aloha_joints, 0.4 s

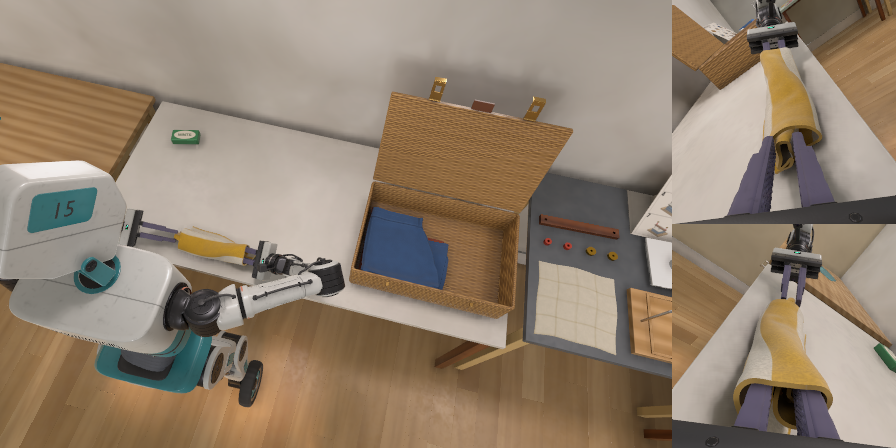R joints 79 59 -141 102 34 39 168, 351 -129 42, 18 93 -33, 90 -2 44, 21. L joints 81 52 -143 100 38 40 166, 360 100 42, 12 -94 -33, -90 4 -44, 21. Torso joints 386. Base. Camera -125 -568 1412, 43 7 -90, 21 -98 3
[1.414, 0.901, -2.504, 1.742, 0.667, 0.694, 2.905, 0.16, 1.375, 1.029, -2.464, 1.778, 0.592, 0.682, 2.924, 0.16, 0.386, 0.000, 0.000, 0.000]

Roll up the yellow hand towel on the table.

[1.443, 0.976, -2.511, 1.744, 0.550, 0.727, 2.927, 0.16, 1.400, 1.107, -2.469, 1.776, 0.478, 0.721, 2.936, 0.16, 0.387, 0.000, 0.000, 0.000]
